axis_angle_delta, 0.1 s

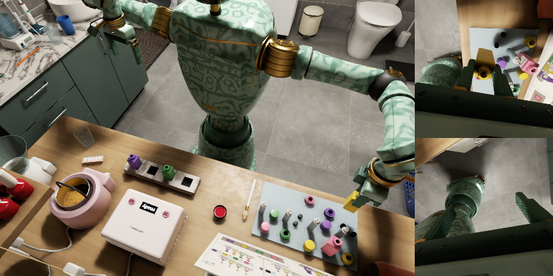R 289 -281 284, 0 0 -100, 0 -100 0, 110. L 332 612 144, 0 1 -100, 100 1 0, 32. Base. Camera 792 431 805, -50 -36 -79, -54 84 -4

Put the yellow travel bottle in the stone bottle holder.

right position: 0.0 0.0 0.0
left position: 1.7 -4.9 3.1; rotation: -0.14 0.17 0.97 0.5; gripper: 0.0
base: 0.0 0.0 0.0
